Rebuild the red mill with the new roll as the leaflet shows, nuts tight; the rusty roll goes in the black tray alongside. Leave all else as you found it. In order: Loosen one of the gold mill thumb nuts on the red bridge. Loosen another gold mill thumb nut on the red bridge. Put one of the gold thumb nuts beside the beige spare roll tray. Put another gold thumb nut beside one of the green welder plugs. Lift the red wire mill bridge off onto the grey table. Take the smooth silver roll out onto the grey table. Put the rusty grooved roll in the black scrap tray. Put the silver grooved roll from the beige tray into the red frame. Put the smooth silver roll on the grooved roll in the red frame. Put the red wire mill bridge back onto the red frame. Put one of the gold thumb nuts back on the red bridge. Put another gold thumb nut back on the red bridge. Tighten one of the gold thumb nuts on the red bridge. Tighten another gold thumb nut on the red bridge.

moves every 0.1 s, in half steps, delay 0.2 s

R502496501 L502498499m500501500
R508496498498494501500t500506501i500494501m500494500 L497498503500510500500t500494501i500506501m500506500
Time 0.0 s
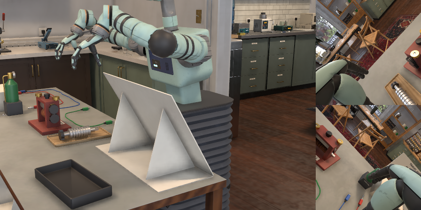C515 R397563711500600500414500449081t513490603i518589604m503590605e427540794 L434558614500600500586500551081t513510603i518411604m503410605e504534574

R513494493495484503500t500511501i500489501m500488500 L488500509500526500500t500489501i500511501m500512500
R516492492493476504500t500511501i500487501m500488500 L483502515500536500500t500488501i500512501m500512500
R518492491493474504500t500512500i500489500m500488500 L481504515501538502500t500488500i500511500m500512500
R518492489493476504500i500494500 L481502513501538502500t500494500i500502500m500504500
R518492489492476502500t501516500i500491500m500495500e493544496 L481502513500536500500t500484500i500510500m500505500
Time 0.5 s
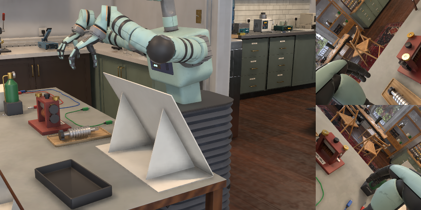C515 R399563709498600496422496438064t513501605i518576606m503578605e427543796 L430559617501600500594499533064t513499605i518423606m504422605e502539574

R518492489492474502500t500502500i500499500 L481504513500536500500t500498500i500502500
R518492489493474504500t500505500i500497500m500497500 L479504516501538502500t500498500i500503500m500505500e481542513
R518492491495476503500t501525494i500483497m500489498 L481502515501538502500t501489498i500507499m500505499e479540516
R518492491494476502500t500499500i500499500m500498500 L483502513500538500500t502469492i499520497m500510498e478534518
R518492489492474502500 L481502513500538500500t500494500i500504500m500503500
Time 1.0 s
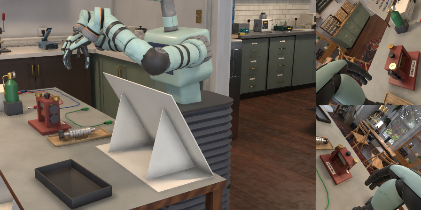C515 R403561706497599488439489422045t513512605i518569606m503570605e426554795 L424560621500600500600500497047t513490605i518430606m504430605e498549576

R518492489493474504500 L479502516501538502500t499512502i500493501m500498501
R516492490493476504500m500501500 L481504515501538502500t499520503
R518492489492476502500 L481502513500536500500
R518492489492476502500 L481502513500536500500
R518492489493476504500 L481502515501538502500
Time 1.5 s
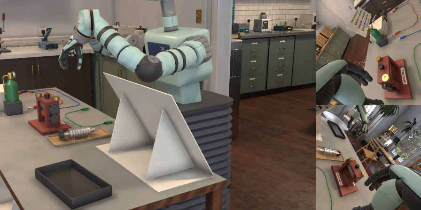C515 R407560703498598481459482410046t513511605i518568606m503569605e425562793 L418562625500600500592500462043t513487605i517432606m504432605e492556581

R518492489493474504500e490530478 L481502515501538502500
R518492489492474502500e490530476 L481502513500538500500
R518492489492476502500e490524478 L481502513500538500500
R516492490493476504500 L481502515501536502500
R516492490493474504500 L483502515501536502500
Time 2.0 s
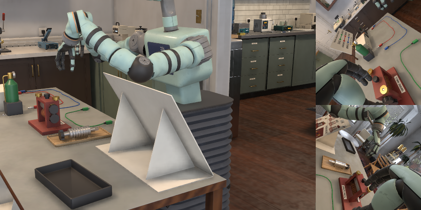C515 R411558700501597474482475405046t513510605i518569606m503568605e424569788 L412563629501600500573500431046t513490604i517431606m504432605e485558588

R518492489492474502500 L483502515501538502500
R518492489492476502500 L481502513498538501500
R517492487493476504500 L481502513498536501500
R517492487493476504500 L481502515501536502500
R518492489492476502500 L481502513501536502500
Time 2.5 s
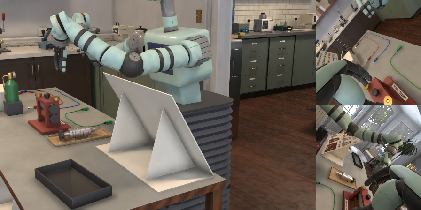C515 R415557697504595468505468406046t513510605i518569606m503568605e421574783 L405565633501600500544500410046t513490604i517431606m504432605e477555597

R514494492494482502500 L488500509500528500500
hold
R504496499500498500500
hold
hold
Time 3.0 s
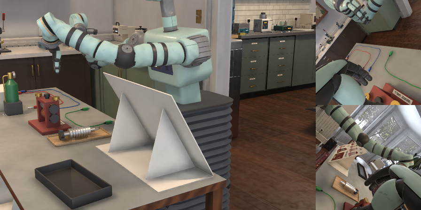C515 R418556695508593464520463409046t513510605i518569606m503568605e420576779 L401566635501600501522500402046t513490604i517431606m504432605e470549608

hold
hold
R504496501 L506494500
R506494498e498504492
hold
hold
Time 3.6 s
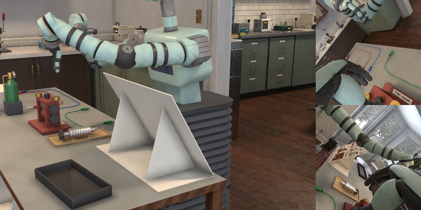C515 R418556695508593464520464409046t513510605i518569606m503568605e420576779 L401565635501600500522500403046t513490604i517431606m504432605e471549607

hold
B500499501
B501491508
B502477522
R498500507500500500500 B504463536
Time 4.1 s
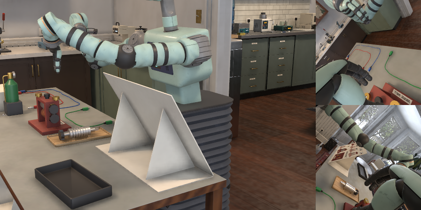C515 R418556695508593465520464409046t513510605i518569606m503568605e419577778 L402565635501600500522500403046t513490604i517431606m504432605e471549607

B505452545
B506447550
R499498504 B506447550
B505454544
B504466533
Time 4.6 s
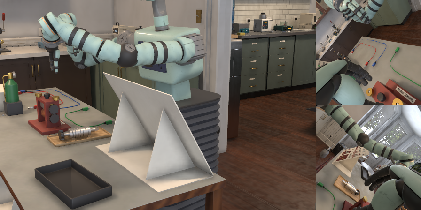C515 R407556697513593466533464413046t513510605i518569606m503568605e397577779 L399565635500600500536500407046t513490604i517431606m504432605e471549617

B504480520
L494504493500500500500
hold
hold
hold
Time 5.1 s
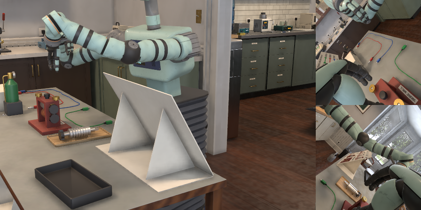C515 R400555697516593468542464417046t513510605i518569606m503568605e380577777 L399564635500600500545500411046t513490604i517431606m504432605e470548625

hold
hold
hold
L493502496
hold
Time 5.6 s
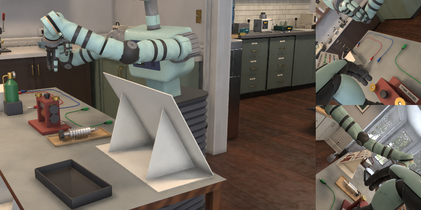C515 R399555697516593468542464417046t513510605i518569606m503568605e380577778 L398564635500600500545500411046t513490604i517431606m504432605e469548625

hold
R489510488504516499500 L494504500
R482518472507530496500 L496508499
R481518466507536496500 L496510499
R480518464508536498500 L495512497
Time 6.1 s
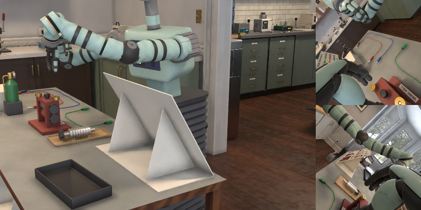C515 R398556695515594468537465414046t513510605i518569606m503568605e380577778 L398565635500600500545500411046t513490604i517431606m504432605e469548625

R481520466508536498500e490484486 L493514498
R481520466507538496500e489484482 L494514500
R481520466507538496500e487478481 L496516499
R481520466508536498500e486474477 L496518499
R480520464508536498500e484472471 L495520497
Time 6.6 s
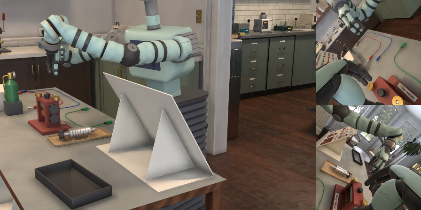C515 R394561686508596472505472404046t513510605i518569606m503568605e378574776 L398568635500600500545500411046t513490604i517431606m504432605e469551625

R478518464507538496500e485472465 L495520497
R479520466507538496500 L496520499
R481520466508536498500 L494520500
R481520466508536498500 L494522500
R478518464508538498500 L496522499
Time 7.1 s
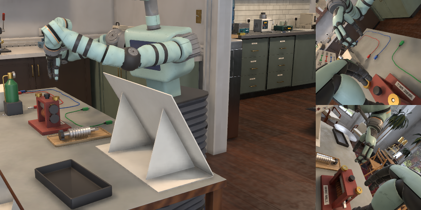C515 R389567676502598479471480406046t513510605i518569606m503568605e375568769 L398573634500600500545500411046t513490604i517431606m504432605e470554624

R478518464507538496500 L496522499
R480520464507536496500 L495522497
R480520464508536498500e497484435 L496520499
R479520466508536498500 L496516499
R479522466508536498500 L496516499
